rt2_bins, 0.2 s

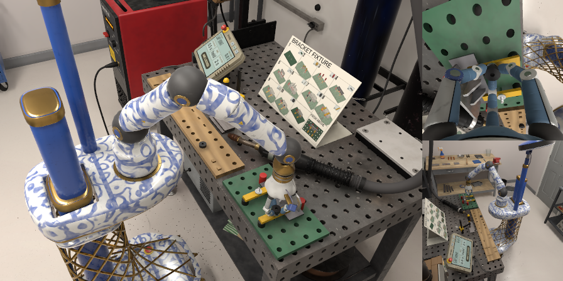R 383 -351 74, 0 1 -100, -69 72 1, 23, tips 0 -20 146, 17 10 146, -17 9 146. Base. Camera -161 -922 1031, 36 66 -66, 88 -47 0

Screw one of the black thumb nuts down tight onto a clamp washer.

0 128 128 129 128 128 128 241 128 130 127 126 127 127 130 127 126 128 128 128
